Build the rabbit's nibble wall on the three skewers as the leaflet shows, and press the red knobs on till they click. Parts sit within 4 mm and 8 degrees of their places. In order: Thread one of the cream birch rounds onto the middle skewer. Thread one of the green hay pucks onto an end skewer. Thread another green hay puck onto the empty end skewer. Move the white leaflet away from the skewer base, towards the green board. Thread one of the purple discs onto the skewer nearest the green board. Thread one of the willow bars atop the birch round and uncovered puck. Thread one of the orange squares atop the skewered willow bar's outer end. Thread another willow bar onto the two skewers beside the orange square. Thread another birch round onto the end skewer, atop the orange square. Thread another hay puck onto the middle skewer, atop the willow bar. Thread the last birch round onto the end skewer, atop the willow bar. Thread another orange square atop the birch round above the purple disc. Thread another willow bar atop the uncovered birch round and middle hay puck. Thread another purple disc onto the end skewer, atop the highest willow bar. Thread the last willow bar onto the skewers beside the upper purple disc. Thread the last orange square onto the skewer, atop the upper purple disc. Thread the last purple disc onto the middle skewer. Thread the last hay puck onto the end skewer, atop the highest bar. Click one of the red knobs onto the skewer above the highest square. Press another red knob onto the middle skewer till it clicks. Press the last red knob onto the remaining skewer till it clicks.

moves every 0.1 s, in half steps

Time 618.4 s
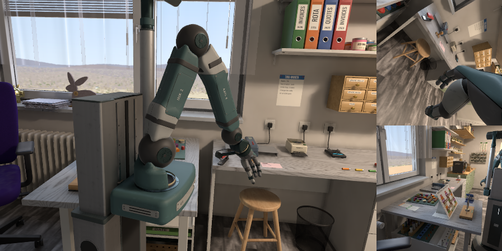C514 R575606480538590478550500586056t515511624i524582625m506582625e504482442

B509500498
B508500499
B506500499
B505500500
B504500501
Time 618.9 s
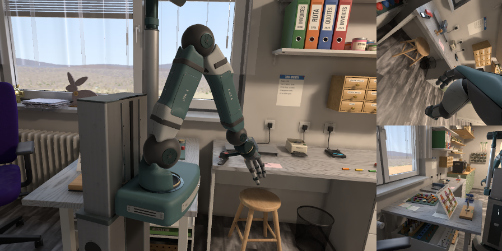C514 R579606478538590478551500586056t515511624i524582625m506582625e508482441

hold
hold
hold
B500500500
hold
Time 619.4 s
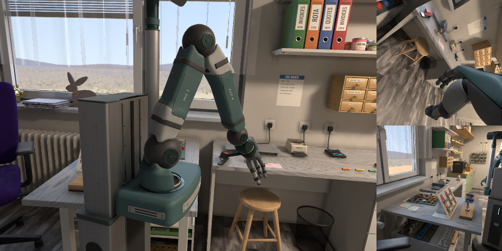C514 R580606478538590478551500586056t515511624i524582625m506582625e509482441

hold
hold
hold
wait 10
B501500498
B506500486
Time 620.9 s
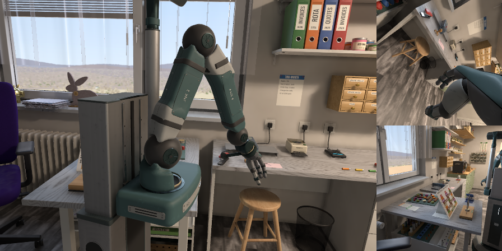C514 R580606478538590478551500586056t515511624i524582625m506582625e509482440

B514500468
R503500498 B521499448
R501500497 B529498426
B530498429
B524499441
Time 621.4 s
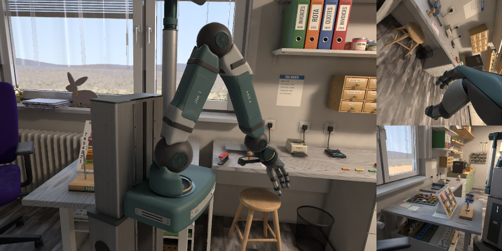C514 R596607455533590472564500577056t515511624i524582625m506583625e520482430

B516499455
R498498501 B507499475
hold
R498500504
hold
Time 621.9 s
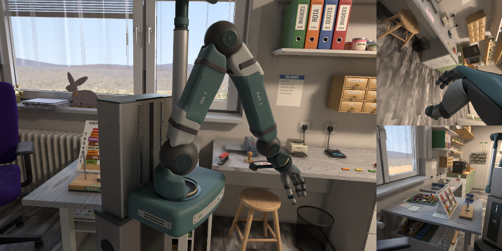C514 R601606443531590469570500571056t515511624i524582625m506583625e523482425

hold
hold
hold
hold
hold
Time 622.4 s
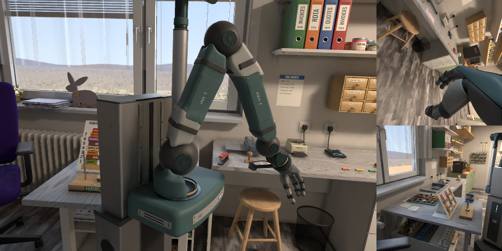C514 R601606444531590469570500571056t515511624i524582625m506583625e523482425

hold
B502500503
B505500508
B508500514
B510500518
B512500523
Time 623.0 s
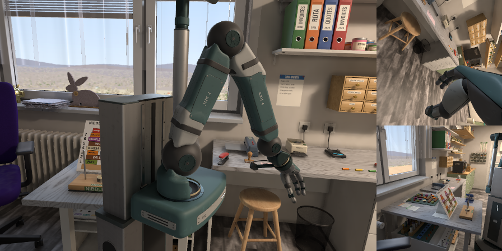C514 R603606446532590470568500574056t515511624i524582625m506583625e526482425

B515500529
R500500500 B518501534
B521501538
B524501541
B526501546
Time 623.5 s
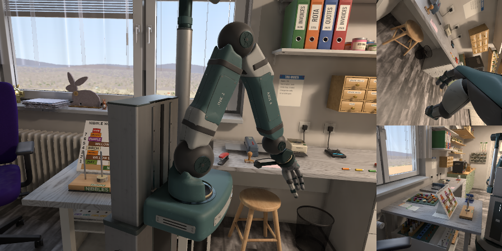C514 R608606456536590475558500581056t515511624i524582625m506583625e534482425

R501500502 B528501551
B530502555
B533502559
B535502562
B537502564
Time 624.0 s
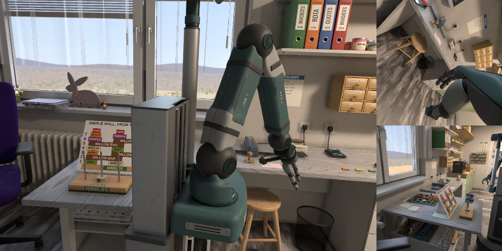C514 R614606473540590482540500591056t515511624i524582625m506583625e548482428

R498500501 B538503569
B540503573
B542503574
B543503576
B545504580
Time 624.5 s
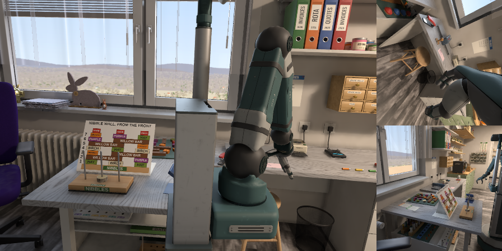C514 R616606497543590494515500599056t515511624i524582625m506583625e564482436

B546504583
B547504583
B547504584
B549504587
B550504588
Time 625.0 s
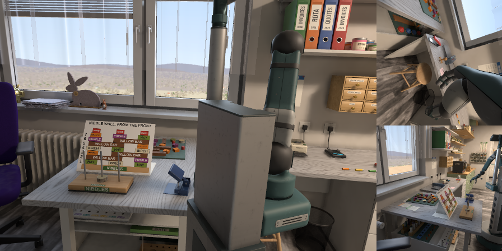C514 R610606524543590507484500599056t515511624i524582625m506583625e579482450

B550505589
B550505591
B550505590
B550505588
B551505589
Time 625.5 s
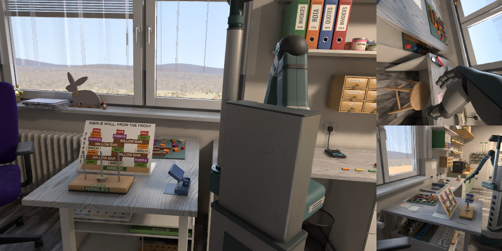C514 R595606549538590521453500588056t515511624i524582625m506583625e590482469

B550505588
B550505588
B549505587
B548505586
B547505583
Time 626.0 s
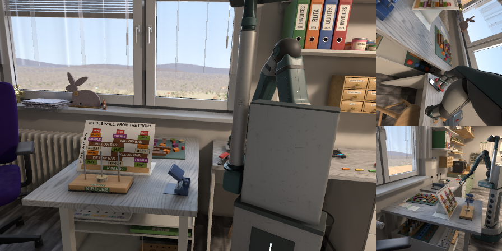C514 R574606568530590532427500568056t515511624i524582625m506583625e595482491

B547504581
B546504578
B544504577
B542504575
B540504570
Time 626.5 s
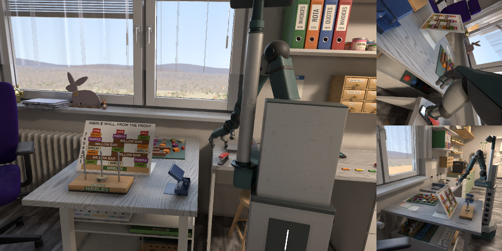C514 R549606579519590539410500544056t515511624i524582625m506583625e592482511

B539503566
B537503562
B535503559
B533502555
B532502550
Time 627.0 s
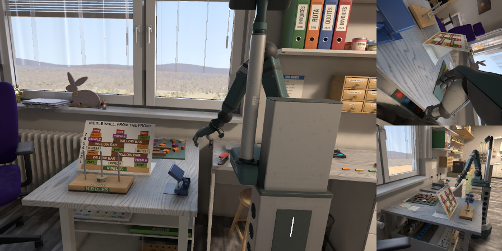C514 R528606581509590543402500521056t515511624i524582625m506583625e586482526

R501500502 B529502547
B527502544
B524501539
B522501534
B519501530
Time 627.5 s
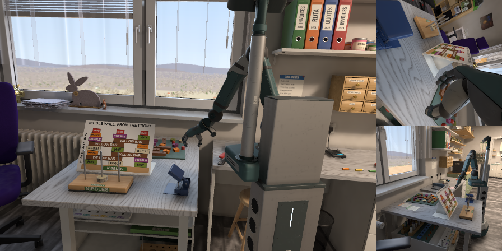C514 R513606581502590544400500504056t515511624i524582625m506583625e579482536

B517501527
B514501523
B512501520
B509501515
R503500501 B506500511
